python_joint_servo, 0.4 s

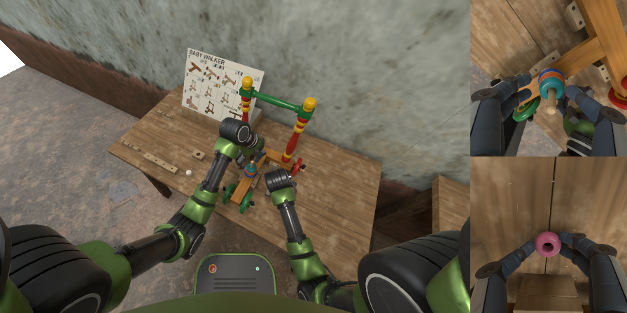R joints -14 -10 111 -21 -68 -145, 448 -167 18, -2 1 -100, -95 32 2, 33, tips 0 -28 145, 12 22 147, -12 22 146. L joints -29 17 105 23 -90 146, 506 -59 165, -1 3 -100, 36 -93 -3, 49, tips 0 34 145, 12 -33 147, -12 -32 147. Torso joints 589. Base. Head 0 57. Camera 102 -1 841, 54 0 -84, 0 -100 0
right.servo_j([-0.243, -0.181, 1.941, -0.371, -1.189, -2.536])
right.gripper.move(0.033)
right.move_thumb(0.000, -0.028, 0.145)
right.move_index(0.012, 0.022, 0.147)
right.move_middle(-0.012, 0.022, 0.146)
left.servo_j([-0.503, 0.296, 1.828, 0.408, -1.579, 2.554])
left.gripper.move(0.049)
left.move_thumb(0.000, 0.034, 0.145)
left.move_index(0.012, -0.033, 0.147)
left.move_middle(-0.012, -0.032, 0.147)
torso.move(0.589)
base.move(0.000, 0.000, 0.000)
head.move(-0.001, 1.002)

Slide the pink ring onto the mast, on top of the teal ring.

right.servo_j([-0.258, -0.140, 2.121, -0.332, -1.375, -2.641])
right.gripper.move(0.016)
right.move_thumb(0.000, -0.014, 0.141)
right.move_index(0.012, 0.013, 0.143)
right.move_middle(-0.012, 0.012, 0.143)
left.servo_j([-0.316, 0.295, 1.810, 0.499, -1.637, 2.384])
left.gripper.move(0.050)
left.move_middle(-0.012, -0.033, 0.147)
